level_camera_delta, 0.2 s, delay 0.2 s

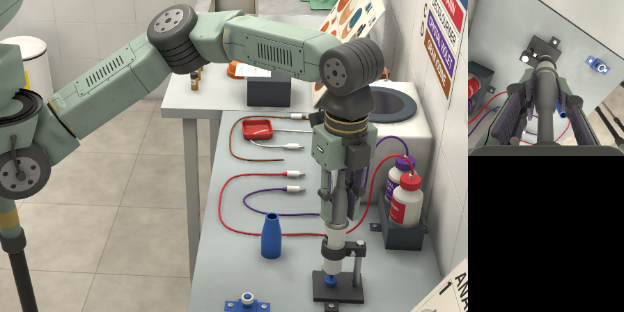R 164 650 880, 0 100 0, -90 0 -44, 28. Base. Camera 824, 0 53 85, 100 0 0

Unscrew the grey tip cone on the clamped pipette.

R501497500500500500510 B500500500
